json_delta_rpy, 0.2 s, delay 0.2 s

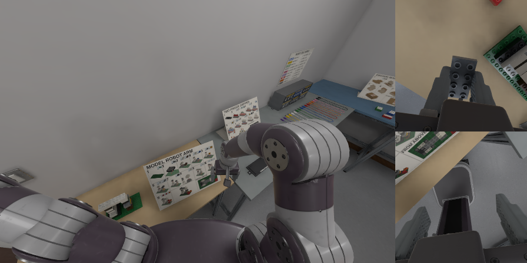R 325 -128 268, 0 0 -100, 0 -100 0, 94. L 147 517 127, 0 0 -100, 90 -44 0, 31. Base. Camera 23 1 872, 72 -1 -69, -1 -100 0

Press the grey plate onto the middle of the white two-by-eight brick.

{"left": {"position": {"x": 18.9, "y": -11.1, "z": 10.2}, "rotation": {"roll": -0.3, "pitch": 0.3, "yaw": 8.0}, "grip": 0.24}}
